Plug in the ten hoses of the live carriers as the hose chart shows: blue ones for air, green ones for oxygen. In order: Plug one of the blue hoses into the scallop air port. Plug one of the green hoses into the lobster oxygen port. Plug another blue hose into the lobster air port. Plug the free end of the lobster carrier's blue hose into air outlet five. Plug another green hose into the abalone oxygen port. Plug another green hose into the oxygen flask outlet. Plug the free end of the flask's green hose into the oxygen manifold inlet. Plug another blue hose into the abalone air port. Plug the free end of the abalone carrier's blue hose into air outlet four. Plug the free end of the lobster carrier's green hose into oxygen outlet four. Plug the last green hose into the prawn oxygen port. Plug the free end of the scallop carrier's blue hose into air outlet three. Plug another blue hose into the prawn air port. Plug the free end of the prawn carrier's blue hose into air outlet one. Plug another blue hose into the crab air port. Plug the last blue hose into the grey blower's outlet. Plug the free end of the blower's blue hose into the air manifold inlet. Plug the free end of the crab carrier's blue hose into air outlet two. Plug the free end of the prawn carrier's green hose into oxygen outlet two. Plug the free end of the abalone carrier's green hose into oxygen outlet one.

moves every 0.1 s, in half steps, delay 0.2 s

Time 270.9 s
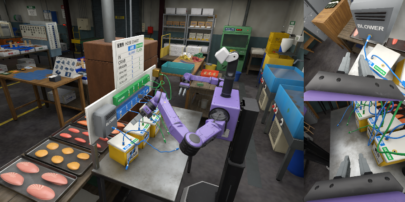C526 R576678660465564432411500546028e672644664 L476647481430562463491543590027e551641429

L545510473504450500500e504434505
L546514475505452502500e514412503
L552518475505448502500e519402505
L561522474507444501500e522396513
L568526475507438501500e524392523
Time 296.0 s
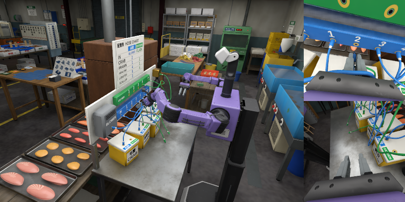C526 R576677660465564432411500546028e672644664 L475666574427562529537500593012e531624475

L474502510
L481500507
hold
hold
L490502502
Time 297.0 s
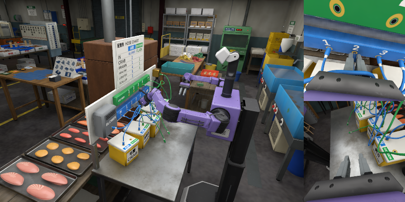C526 R577677660465564432411499546028e673644664 L469666577426560530537500593011e530627479

L473504509
L483502505
L492500501
L494500500
hold
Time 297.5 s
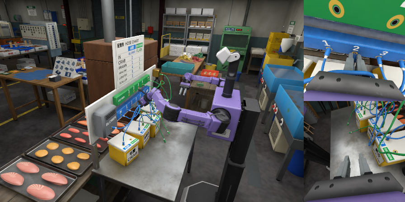C526 R577677659465564432411499546028e673644664 L469666577426561529537500593011e530627480

hold
hold
hold
L494502500504500511500
L492504501508500520500
L484504504508500520500e497518493
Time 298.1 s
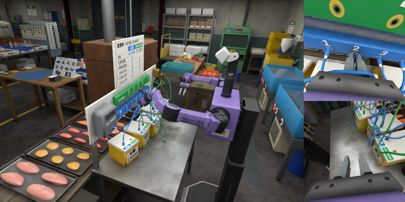C526 R576677660465564432411499546028e672644664 L469666577426560529537500593011e530626480

L474506510
L472506511
L474504510
L483504505499500498500
L492502501499500496500
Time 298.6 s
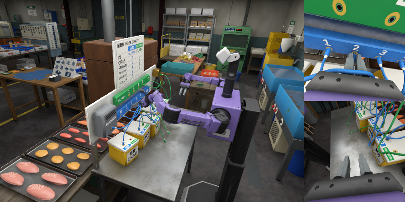C526 R577677659465564432411499546028e672644664 L469666577421553531537500593011e530628479

L494502500499500496500
hold
L494502502
hold
hold
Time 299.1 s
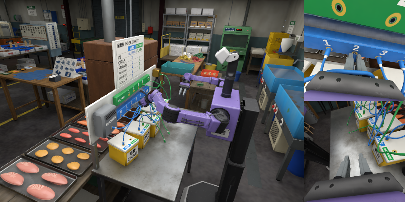C526 R576677660465564432411500546028e672644664 L469666577422555531537500593011e530627478

R496502501 L494500500496500491500
L494498500493500481500
L492498501490500474500
L488498503490500474500
L481502506491500482500
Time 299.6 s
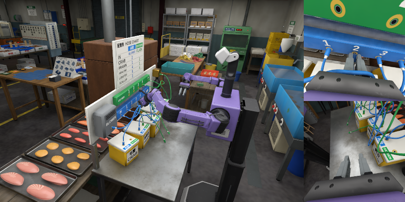C526 R576677660465564432411499546028e672644664 L469666577426560530537500593011e530626479

L475504508e497508525
L474506510
L478506509
L491504504502500506500
L504502499504500509500
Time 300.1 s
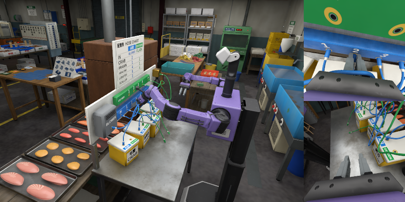C526 R577677659465564432411499546028e672644664 L467665577433569527537500593012e530626483

L506502498504500511500
hold
L504500499
hold
hold
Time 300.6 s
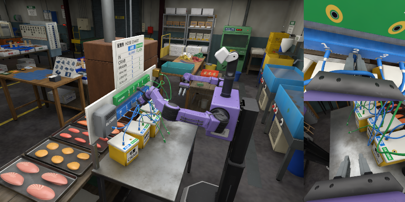C526 R576678660465564432411500546028e672644664 L467666577429565528537500593011e530625481

L504500499499500498510
hold
hold
hold
L506494500
R501500502 L519482494
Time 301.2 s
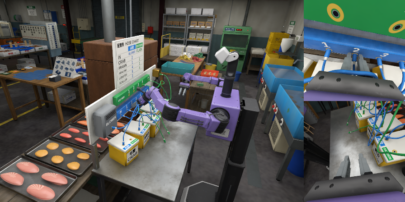C526 R576677660465564432411500546028e672644664 L468666577430565528537500593021e530625481

L534470482499498496500
L544464465496494489500
L547464446491488478500e510472472
L547468434487484467500
L546468428485482457500
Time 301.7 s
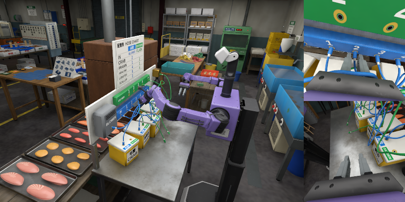C526 R576678660465564432411500546028e672644664 L472662575430566528537500593021e531623478

L547462429485480452500
L546456436486482454500
L540454449489484461497
L530464467491488471500
L516476481
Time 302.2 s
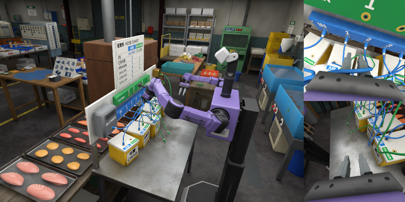C526 R576677660465564432411500546028e672644664 L481655561448584514525500597021e534616473

L507490491
hold
hold
L502500499500500500503
hold
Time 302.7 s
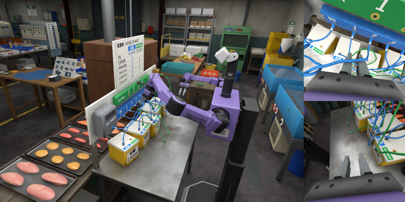C526 R576678660465564432411500546028e672644664 L484651557458590508520501598018e535612474

L500500500
hold
hold
hold
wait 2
L499500498
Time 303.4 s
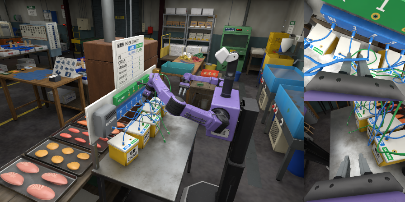C526 R576678660465564432411500546028e672644664 L484651557458590508520501598021e535612474

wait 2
L509482496500500500507
L517462495502498499500e507488495
L531436485506484498500e516470491
L540424477509464496500e524458490
L551428467515442494500
L557448460520424492500
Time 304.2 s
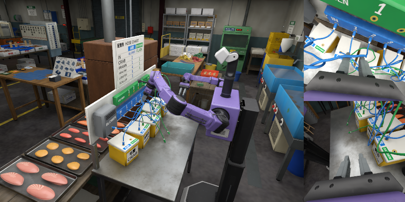C526 R576678660465564432411500546028e672644664 L487645556458590508517499599028e536611473

L561476458524414490500
L561500458523410488500
L562524460523410488500e532464477
L563540464523408488500e527472476
L565556468525408488500
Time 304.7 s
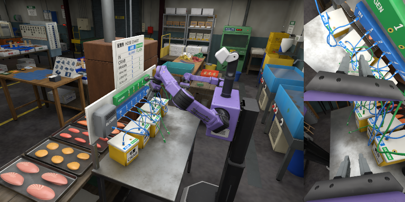C526 R576677660465564432411500546028e672644664 L498638548461592500466485593028e543600469

L566568471525408488500
L566580478525410488500
L568588481525410488500e514488488
L568598488525410488500e510492494
L565606491525408488500e506496498
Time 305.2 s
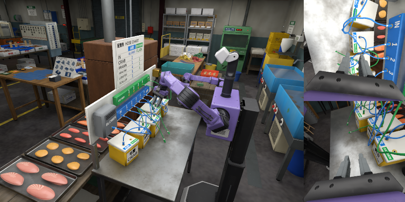C526 R576677660465564432411500546028e672644664 L511649543469595495418476551028e549595464

L563616496525410488500e500498506
L561622501525410488500e494502513
L559628507525410488500e489504522
L556634510525410488500e483508533
L551640514525410488500e479512543
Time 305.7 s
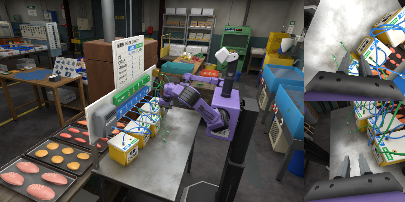C526 R576677660465564432411500546028e672644664 L524672542480598496403479489028e550594464

L543646517526410490500e473518556
L534644521524414490500e470524566
L524636523522420491500e470528570
L515610520519438493500
L505578517515456494500
